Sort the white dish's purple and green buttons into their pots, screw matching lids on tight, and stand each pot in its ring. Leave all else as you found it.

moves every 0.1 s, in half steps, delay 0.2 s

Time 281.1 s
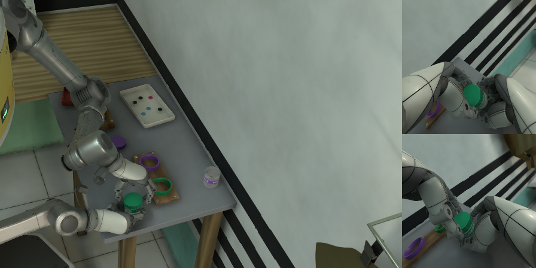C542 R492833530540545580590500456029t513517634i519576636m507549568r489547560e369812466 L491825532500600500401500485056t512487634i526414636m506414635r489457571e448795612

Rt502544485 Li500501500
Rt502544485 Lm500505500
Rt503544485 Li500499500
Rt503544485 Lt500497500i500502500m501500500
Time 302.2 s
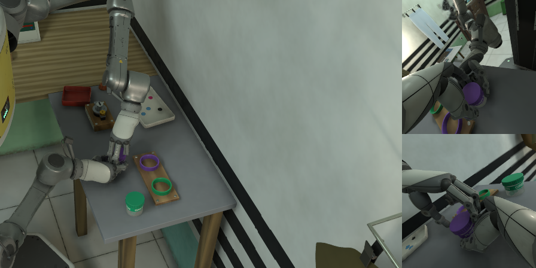C542 R474833578540543581590500456029t513518634i519578635m507549568r489547560e405814467 L475824579499600501515499599063t512489634i525410635m507410635r489456571e459721668

Rt501530493 L499500498499410498500m499499501
Rt502530493 L499502498501400497500
Rt502530493i504471491 L499500498500394496500
Rt502530493 L500498500500392496500
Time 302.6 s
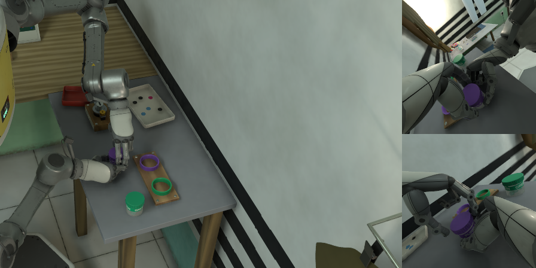C542 R474833578540543581590500456029t513519634i516578636m507549568r489547560e405814467 L474824579498600501455498589063t512489634i525410635m507409635r489456571e437746680

Rt501530493 L500498500500392496500e447634434
Rt501529493 L501498497503392497500
Rt502529493 L499498498503392497500
Rt502530493 L497498497503424497500e492582412
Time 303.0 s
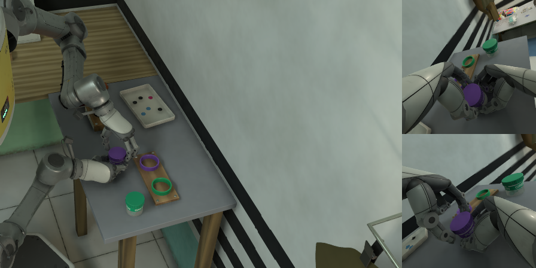C542 R474833578540543581590500456029t513519634i517578636m507549568r489547560e405815467 L474824579499600499404499529063t512489634i525410635m507409636r489456571e420775673

Rt502530493i503472491 L497498497504468498500
Rt502530493
Rt502530493
Rt502531492i502471491 Lt500499500i500501500m500501499
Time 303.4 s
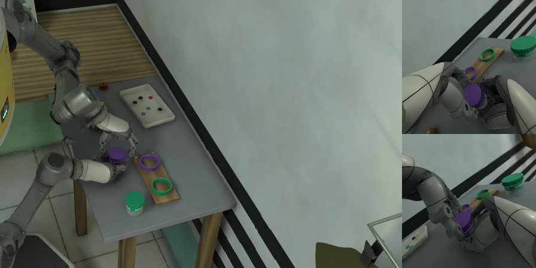C542 R474833578540543581590500456029t513519634i518578636m507549568r489547560e405815467 L474824579500600500401500485063t512489634i525410635m507409636r489456571e418793657

Rt503541487i504461485 L497498499500500500500t501496500i500505500m500505499
Rt504542486i505460484 Lt501495500m500505500
Rt504543486 Lt501495500i500505500m500505500
Rt504543486 Lt501496500i500505500m500505500
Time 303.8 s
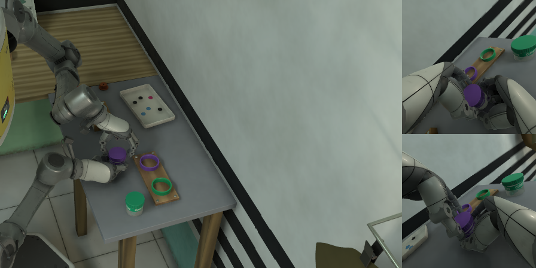C542 R474833578540543581590500456028t513519634i517578635m507549568r489547560e405815467 L474824579500600500401500485058t512487634i525413635m506412635r489456571e418793656

Rt504542486 Lt500501500m500505500
Rt504542486i507460484 Li500499500m500505500
Rt504543486 Lt500496500i500501500m500501500
Rt504543486 Lt502478497i499509499m500507498r500500498
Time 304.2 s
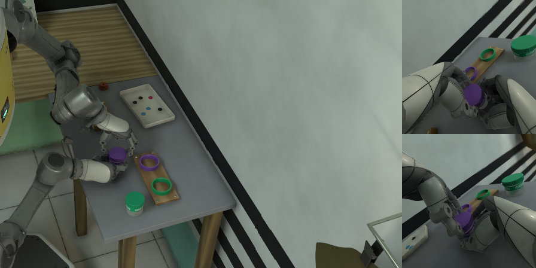C542 R474833578540543581590500456028t513519634i516578635m507549568r489547560e405815467 L474824580500600500401500485053t513486634i526416635m506418635r489456571e418793656

Rt503543486 Lt503464492i499518497m500515495r500500497
Rt503543486 Lt504458487i498521495m500520493r500500497
Rt503542486 L499498498500516500500t504459487i498521495r500500497
Rt503542486 L501498497500540500500t504458487i497524495m499521493r500500497
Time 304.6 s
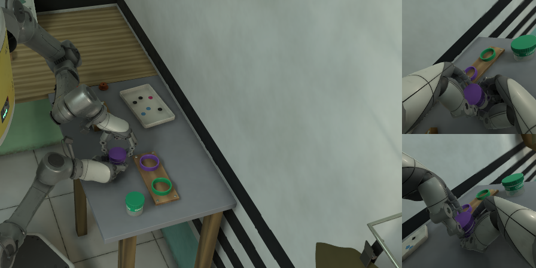C542 R474833578540543581590500456028t513519634i515578635m507549568r489547560e405815467 L474824580500600500401500486048t513482634i526417635m507419635r489456569e418793656

Rt503542486 L499500498500568500500t504458487r500500497
Rt503542486 L499500498500592500500t504458486r500499497e519394592
Rt503542486 L497500499498602501500t504457486r500499497
Rt502542486 L497500499498604501500t504457486r500499497
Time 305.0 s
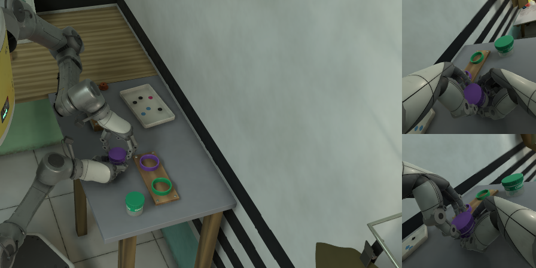C542 R474833578540543581590500456028t513519634i515578635m507549568r489547560e405815467 L474824579500600501403500523047t513482634i526417635m506420635r489456565e419785665

Rt502543486 L495500498498606501500t504458486r500499497e564366546
Rt502543486 L495500498499606503500t504458486
Rt502543485 L496500500497598503500t504458486r500499498
Rt502543485 L497500499497588503500t503458486r500499499
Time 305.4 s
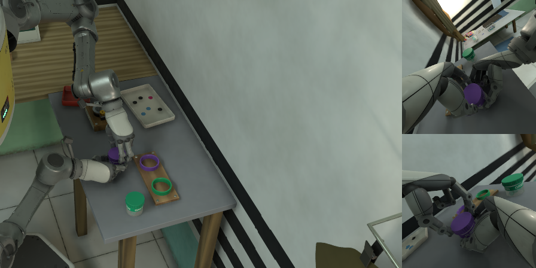C542 R474833578540543581590500456028t513518634i515577635m507549568r489547560e405815467 L474825579501600501449500586047t513481634i526417635m505420635r489455562e429758680

Rt502543485 L496500500500582504500t503458486
Rt502543485 L499500503503574503500t503458486e617374418
Rt502544485 L500502504504568500500t503458486e573438437
Rt502543485 L497500503503570501500t503459487i497525494m501521493e537508460
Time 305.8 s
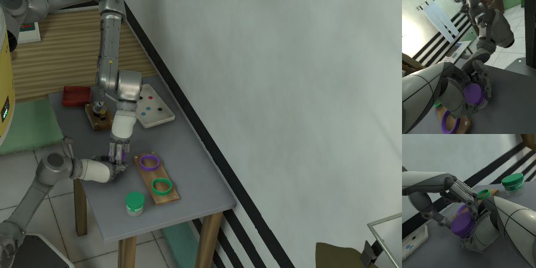C542 R474833578540543581590500456029t513518634i515577635m507549568r489547560e404815467 L474825579501600499512501599047t513481634i526417636m505420635r489454560e453728673

Rt502543485 L495500502502586504500t503460487
Rt502543485 L496500502503600501500t502459487
Rt502544486 L497502499503604501500t502459487i498525494
Rt502544485 L497502499504600500500t502459487e553514422
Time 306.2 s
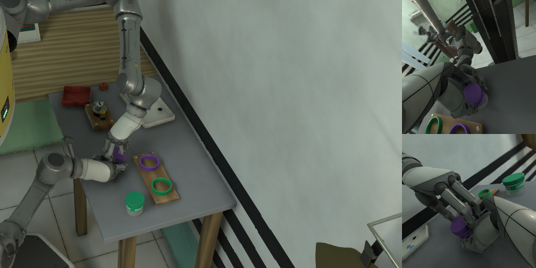C542 R474833579540543581590500456029t513518634i515577635m507549568r489547560e405815468 L474825579501600499565501576047t513481634i525416636m506419635r489454560e464723663

Rt502545485i507462485 L498500501504584500500t502459487
Rt502545484 L498500501504564500500t502459487
Rt502545485 L498502501502536499500t502459487
Rt502545485 L499502503502514499500t502459487
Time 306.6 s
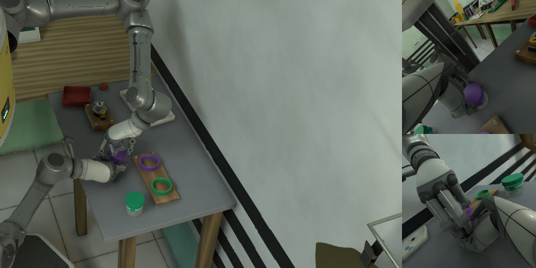C542 R474833578541543580589500454029t513517634i516576634m507549568r489547560e404815468 L474825579500600499598501521047t513481634i525416636m505419635r489454560e474726649

Rt501545485 Lt502459487
Rt501545485 Lt501459487
Rt500533492i505473492 Lt501459487
Rt500510499i502492499 Lt501459487
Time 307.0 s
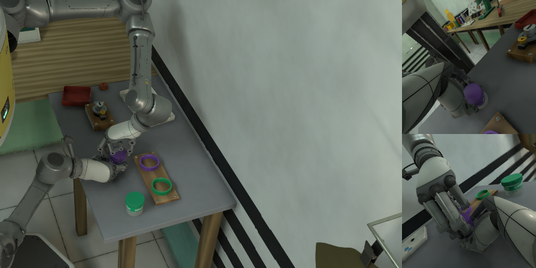C542 R474833578542543580589500454029t513517634i516576634m507549568r489547560e404815469 L474825579499600499599501512047t513481634i525417636m505420635r489454560e475726646

Rt500499500i500501500 Lt501459487
Lt501459487
Ri499501500 Lt501459486
Rt500501500i500501500 Lt501459486m500520493
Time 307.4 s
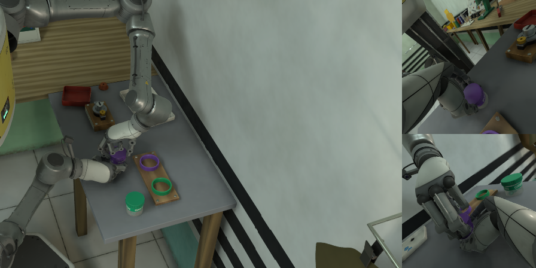C542 R474833578541543580589500454032t513514634i516577635m507549568r489547560e404815468 L474825579499600500599501511047t513481634i526417636m506420635r489454560e476726646

Rt500498499i500503500 Lt501459486
Rt499496499i500508500m500499504r500499503 Lt501459486
Rt499495499i500511500m500498507r500497507 Lt501458486
Rt499495500i500512500m500498508r500497507 Lt501459486
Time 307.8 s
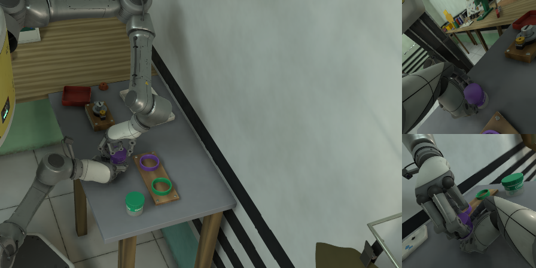C542 R474833578540543581590500456035t513513634i516580635m507549568r489547560e404815467 L474825579499600500599501510047t513481634i527417635m507420635r489454560e476726645

Ri501507501m500500507r500499507 Lt501459486
Rt500499501m500500505r500500504 Lt501459486
Rr500500503 Lt501459486
Rt500501500m500500502 Lt501459486
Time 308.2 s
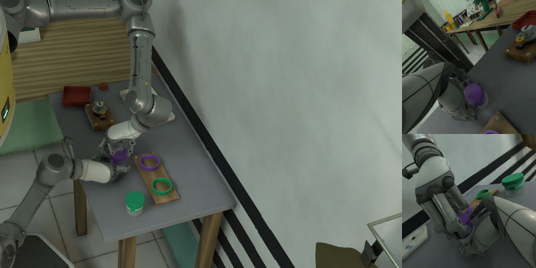C542 R474833578540543581590500456046t512508633i516593635m507547578r489544569e405815467 L474825579499600500600501510047t513481634i527417635m507420635r489454560e476726645

Rt500501500 Lt501459487
Lt501459487
R496496495 L497496499t501459487
R491480484 L497484499t501458487
R485464470 L501472497502496499500t501458487
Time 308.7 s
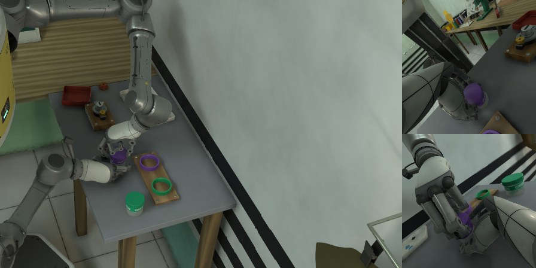C542 R474833578540543581590500456045t512509634i516593636m507547580r489543571e405815467 L474825579499600500600501510047t513481634i527417635m507420635r489454560e476726645

R478454449e485490452 L508464499500478500500t501458487e494474516
R475452432e485484435 L517462499500456500500t501458487
R476456421e481480426 L531468502500432500500t501458487
R476462415e477476418 L543476503500414500500t501458487m500520494
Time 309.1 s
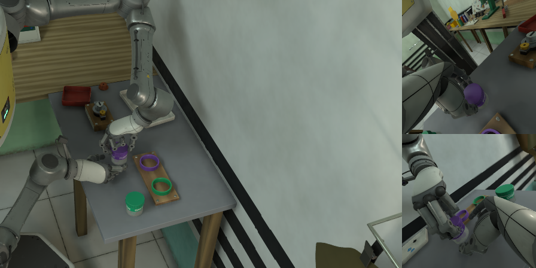C542 R471825569540544581590500456045t512509634i516593636m507547580r489543571e402814461 L476819579500600500598500521047t513481634i527417635m507420635r489454560e475723647

R477468412e475468413 L548484505499404498500t501458487
R478472409e474460411 L550490504499404498500t501458487
R478472409e476454410 L550494504499404498500t501458486
R479474411e476450415 L548496505499406498500t501458486
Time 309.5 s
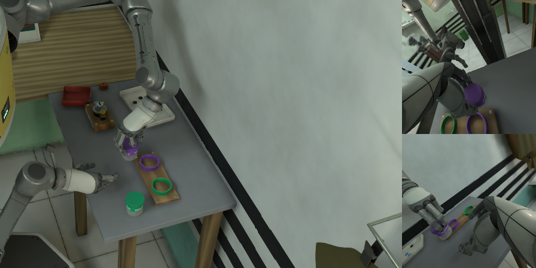C542 R466818551540544581590500456045t512509634i516593636m507547580r489543571e396808443 L485814580500600501565500576047t513482634i527417635m507420635r489454560e468718658

R483478427e480452430 L538498503499422498500t501458486
R486482443e485458445 L527500501499438498500t501458486
R486486449e485460452 L523500503499446498500t501458486i496524494e491488508
R486486449 L517500499497448499500t501458486e461560545
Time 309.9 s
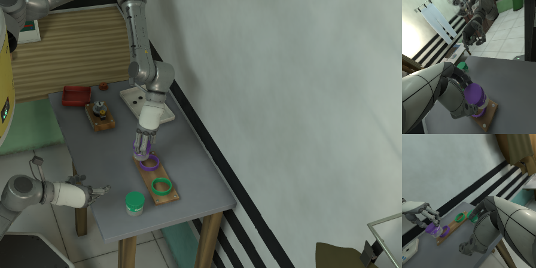C542 R462812533540544581590500456045t512509634i516593636m507547580r489543571e391798425 L495814581499600501507499600047t513482634i527417635m507420635r489454560e463711664

R486482447e467454455 L513504499497444499500t501458486e442602558
R485482445e446454460 L513506505498438496500t501458486e439612551
R482482440e430452465 L512506503498440496500t501458486e444612536
R484482433e425444467 L507512501498450496500t501458486e454600520
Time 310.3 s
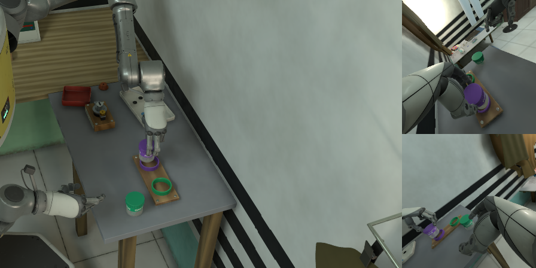C542 R459809522540544581590500456045t512509634i516593636m507547580r489543571e386788414 L500814581498600501466499594047t513482634i526417635m507420635r489454560e457719671

R486484443e437450475 L504512500501466497500t501458486e470570507
R492492471e467476488 L502506499501482497500t501458486e486536502
R499496492e489498500 Lt501458486
L498500501499500498500t501458486
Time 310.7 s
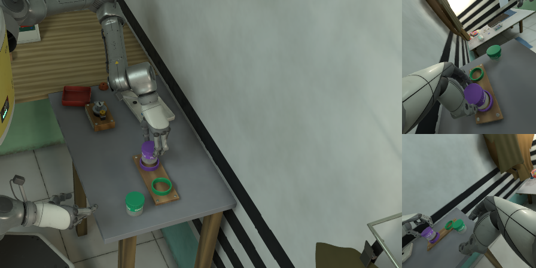C542 R456806509539544581590500456044t512509634i516593636m507547580r489543571e371776407 L501816581499600500438499579047t513482634i526417635m507420635r489454560e448738675

Lt501458486
R496500502 Lt501458486
Lt501458486
Lt501458486
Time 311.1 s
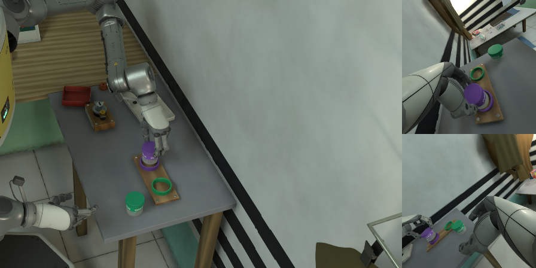C542 R456805509540543581590500456044t512509634i516593636m507547580r489543571e370776406 L501817581500600500438500578047t513482634i526417635m507420635r489454560e447739676

L496500500t501458486
R498502501 Lt501458486
Lt501458486
Lt501458486
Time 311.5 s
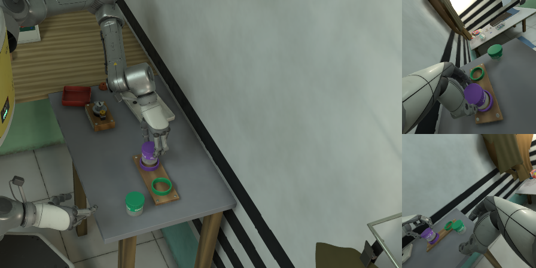C542 R456806509540543581590500456044t512509634i516593636m507547580r489543571e370776407 L501817581500600500438500578047t513482634i526417635m507420635r489454560e447739676

R499498498 Lt501458486
Lt501458486
L499500498t501458486
L501504497t501458486
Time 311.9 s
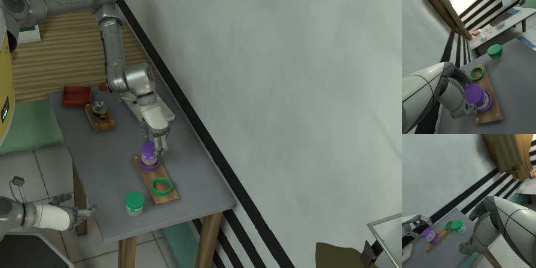C542 R456806509540543581590500456044t512509634i516593636m507547580r489543571e369776407 L501817581500600500438500578047t513482634i526417635m507420635r489454560e446739676

L499508498t501458486
L497510499t501458486
L498514501t501458486
L498516501t501458486
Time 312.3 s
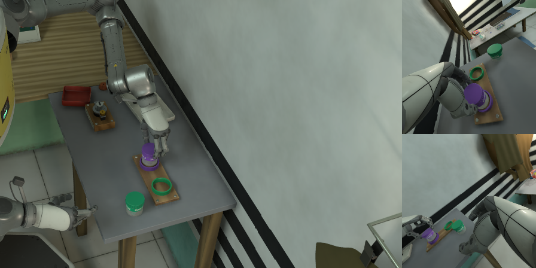C542 R456806509540543581590500456044t512509634i516593636m507547580r489543571e370776407 L501818581500600500438500578047t513482634i526417635m507420635r489454560e447740675

L498514501t501458486
L498508501t501458486
Lt501458486
L498500501t501458487
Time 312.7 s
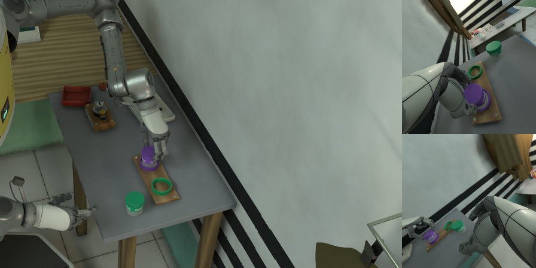C542 R456806509540543581590500456044t512509634i516593636m507547580r489543571e370776407 L501822581500600500438500578047t513482634i526417635m507420635r489454560e446743675

Lt502458487
Lt502458487
Lt501466491i497520496m500516495
Lt500486498i499508499m500506499
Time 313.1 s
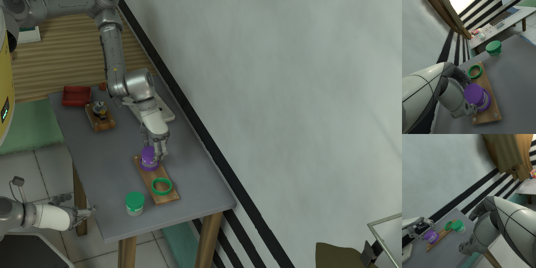C542 R456806509540543581590500456044t512509634i516593636m507547580r489543571e370776407 L501822581500600500438500578047t513482634i526417635m507420635r489454560e446743675

Lt500501500i500499500m500500501
Lm500499500
Li500499500
Lt500499500i500499500m500499500
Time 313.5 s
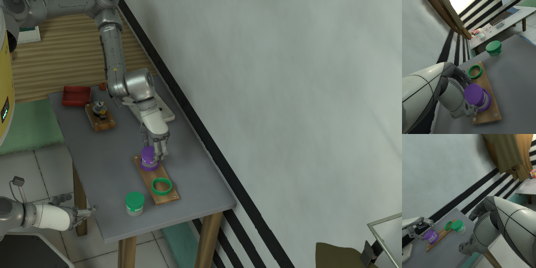C542 R456806509540543581590500456044t512509634i516593636m507547580r489543571e370776407 L501822581500600500438500578050t513484634i527416635m507419636r489454560e446743675

L497500499t500501500i500497500m500498500
Lt499505500i499493500m500494500r500501503
Lt499508499i499491500m500490499r500502506
Lt499506500i499493500r500503507
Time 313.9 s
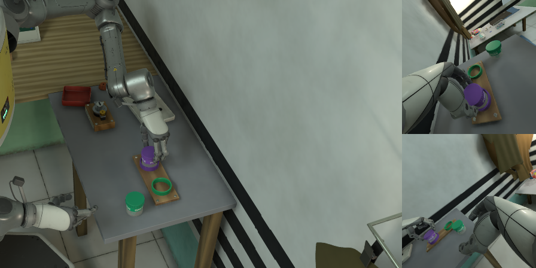C542 R456806509540543581590500456044t512509634i516593636m507547580r489543571e370776407 L501822581500600500438500578054t513485634i527414635m507417636r489454560e446743675

Lt500502500i500497500r500502507
Li500501500
L498496501r500500503
L499474498t500499500
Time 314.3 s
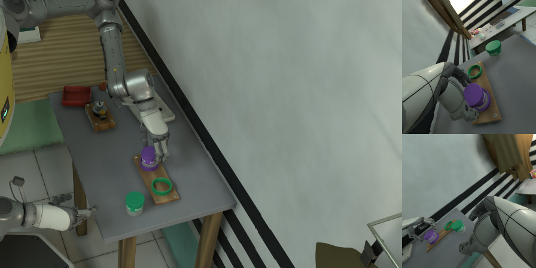C542 R456806509540543581590500456044t512509634i516593636m507547580r489543571e370776407 L501822581500600500438500578069t512492634i526406636m507408635r489457569e446744675

L497450493r500500501
L493442464495490502500
L486450432488478507500
L482468410481466511500
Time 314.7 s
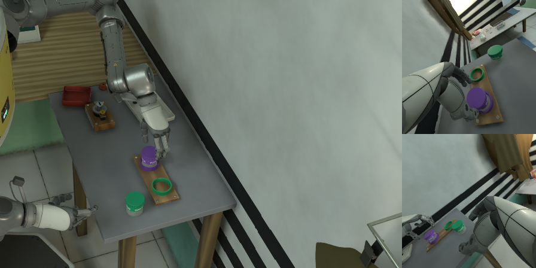C542 R456806509540543581590500456044t512509634i516593636m507547580r489543571e370776407 L501815580500600499437501577067t512491634i526407636m507407635r489457571e447740675

L480486400475454513500e515588450
L479496398471450515500
L479502398471448515500
L477510399471448515500
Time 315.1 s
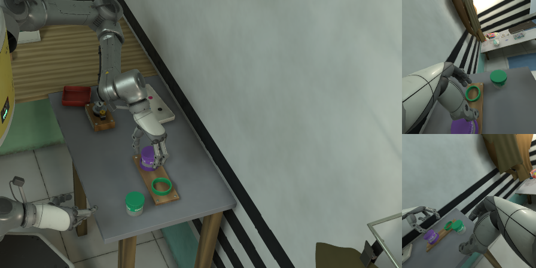C542 R456806509540543581590500456044t512509634i516593636m507547580r489543571e370776407 L497809559493598483417504556067t512491634i526407636m507407635r489457571e451752668

L478520405471450515500
L483538431476460510500e465598426
L490552463485472506500
L494538487493486503500
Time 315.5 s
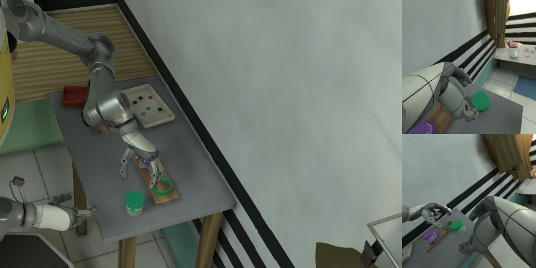C542 R456806509540543581590500456044t512509634i516593636m507547580r489543571e370776407 L493812537493591460402501520067t512491634i526408636m507407635r489457571e448778650

L497514497
hold
hold
hold
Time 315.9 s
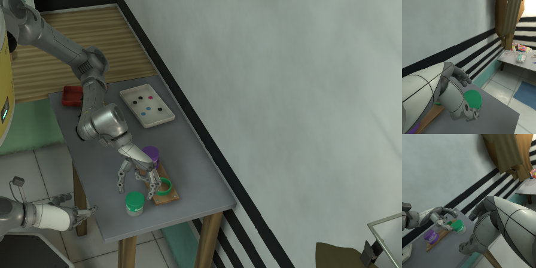C542 R456806509540543581590500456044t512509634i516593636m507547580r489543571e370776407 L492819533495589455401500511067t512491634i526408636m507407635r489457571e443787643

hold
L499498503
L500498504
hold
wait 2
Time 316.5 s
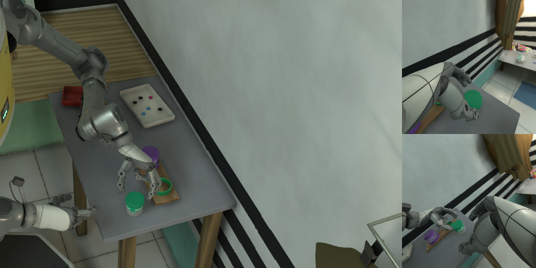C542 R456806509540543581590500456044t512509634i516593636m507547580r489543571e370776407 L493819534495589455401500511067t512491634i526408636m507407635r489457571e443787643

L498514501
L498530501
L499532503
L499522503
L496512502
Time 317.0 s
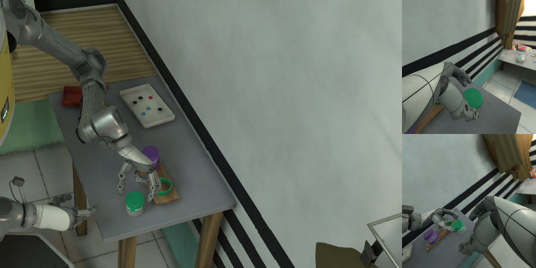C542 R456806509540543581590500456044t512509634i516593636m507547580r489543571e370776407 L493822534494589455401500511067t512491634i526408636m507407635r489457571e441788643

hold
hold
hold
Lt501496500i500503500m500503500
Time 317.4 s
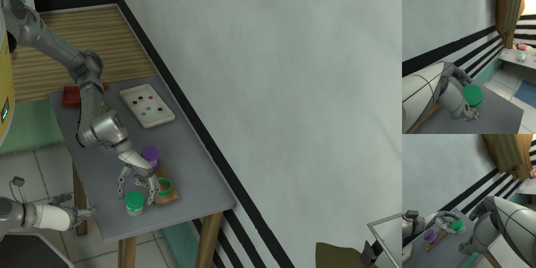C542 R456806509540543581590500456044t512509634i516593636m507547580r489543571e370776407 L493825534495589455401500511067t512491634i526408636m507407635r489457571e439790643

Lt501495500i500505500m500505500
Lt501495500
Lt501495500i500505500m500505500
Lt501496500i500505500m500505500
Lt501496500i500505500m500505500
Lt500501500i500501500m500505500
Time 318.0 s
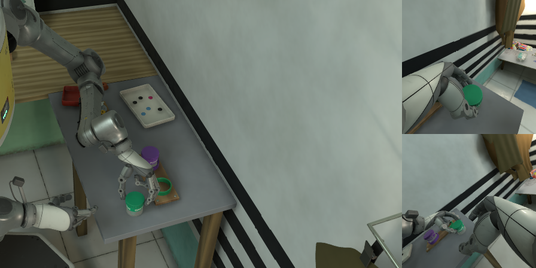C542 R456806509540543581590500456044t512509634i516593636m507547580r489543571e370776407 L493825534495589455401500511056t513485634i526413636m507413635r489457571e439790643

Lt500497500i499502500m500501500
Lt501488499i499505499m499504499r500499498
Lt502479497i499510498m499507498r500500497
L499494503t502478496i499511498m499509498r500500497
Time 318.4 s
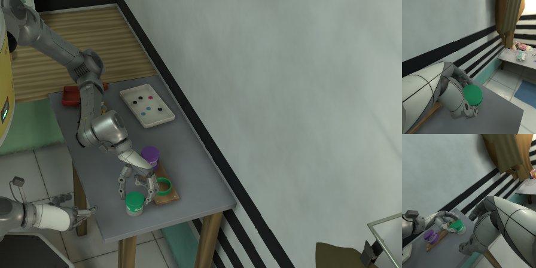C542 R456806509540543581590500456044t512509634i516593636m507547580r489543571e370776407 L493825534495589455401500511052t513485634i526416636m507416635r489457571e439790643

L499484503t501478496i499512499m500510498r500500497
L498470501t501478496r500500497e514486503
L498454501t501478496i499512498m500510498r500500497e523480503
L498456501t501478496r500499497e520482502
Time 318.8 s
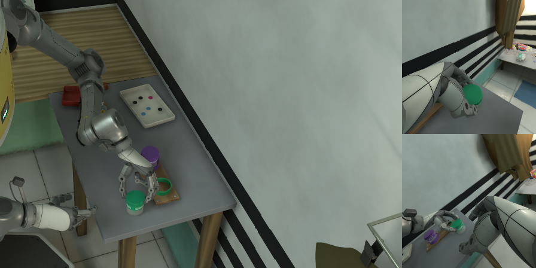C542 R456806509540543581590500456044t512509634i516593636m507547580r489543571e370776407 L493823534494589455401500512049t513482634i525417635m507417635r489456567e440789643

L499478503t501478496r500499497
Lt501478496r500499497
L498498501t501478496r500499497
Lt501478496
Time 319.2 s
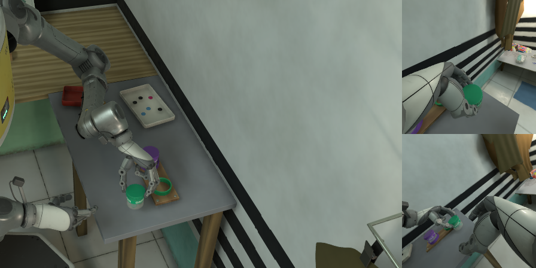C542 R456806509540543581590500456044t512509634i516593636m507547580r489543571e370776407 L493817534495589455401500511049t513482634i526417635m507417635r489455563e443786644

L507494512t501478496r500499499
L525488533t501478496r500499499
L541488554500492500500t501478496
L552490569500480500500t501478496
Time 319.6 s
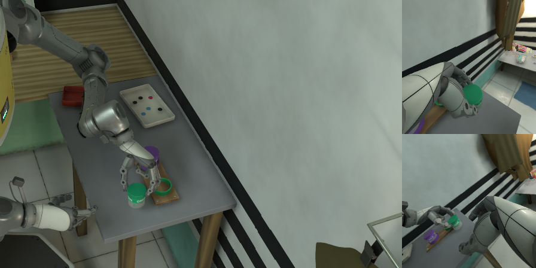C542 R456806509540543581590500456044t512509634i516593636m507547580r489543571e370776407 L494816536495589455401500511049t513482634i526417635m507417635r489454561e443786644

L552494573500472500500t501478496e489488529
L549498568499470498500t501478496e487492521
L541506554501470497500t500478496
L524516535502470499500t500478496
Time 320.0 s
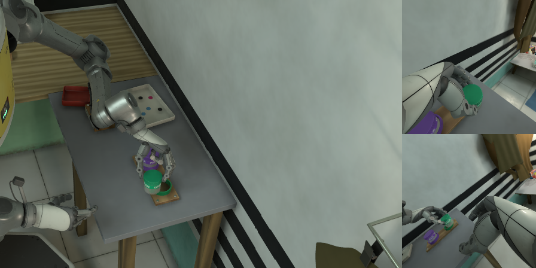C542 R456806509540543581590500456044t512509634i516593636m507547580r489543571e370776407 L506815550501589454400500496049t513482634i526417635m507417635r489454560e442782651

L511516519500476500500t500478496
L502508505500488500500t500477496
Lt500477496
Lt500477496
